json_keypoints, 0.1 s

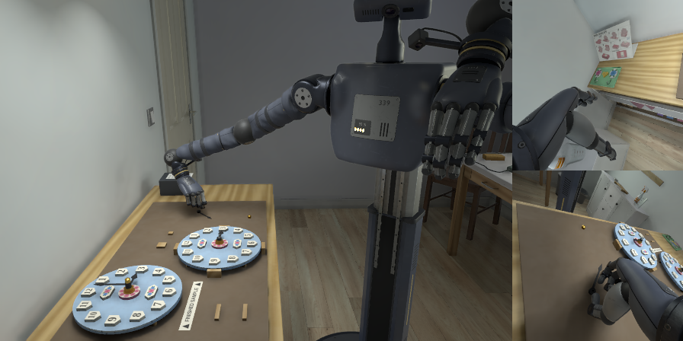R 210 -653 33, -8 1 -100, 11 99 0, 11, tips 18 29 106, 17 65 108, 6 44 74, -10 40 66, -21 39 60. L 475 268 456, 0 0 -100, -100 0 0, 96, tips 15 12 123, 21 -106 124, 4 -106 125, -12 -107 122, -28 -104 102. Base. Camera 1042 403 607, -71 -64 -30, -66 75 -2
{"right": {"points": [219.8, -654.0, 152.8, 208.4, -668.6, 33.2, 211.8, -638.1, 33.1], "thumb": [17.8, 28.7, 106.2], "index": [17.4, 65.1, 107.9], "middle": [6.5, 43.6, 74.4], "ring": [-10.0, 40.2, 66.1], "little": [-21.1, 39.0, 59.7]}, "left": {"points": [475.3, 268.2, 575.9, 417.3, 268.2, 455.9, 533.3, 268.1, 455.9], "thumb": [15.1, 12.0, 123.1], "index": [21.1, -105.7, 124.2], "middle": [4.0, -106.2, 125.3], "ring": [-12.5, -106.9, 121.5], "little": [-28.1, -104.4, 102.2]}, "base": [0.0, 0.0, 0.000]}

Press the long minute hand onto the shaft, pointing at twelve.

{"right": {"points": [220.5, -653.3, 141.9, 209.2, -667.9, 22.4, 212.5, -637.5, 22.2], "index": [18.1, 64.6, 108.0], "middle": [6.5, 43.7, 74.6], "ring": [-10.0, 40.2, 65.8], "little": [-20.7, 39.1, 59.8]}, "left": {"points": [475.5, 268.1, 575.8, 417.5, 268.1, 455.8, 533.5, 268.1, 455.8]}, "base": [0.0, -0.1, 0.000]}
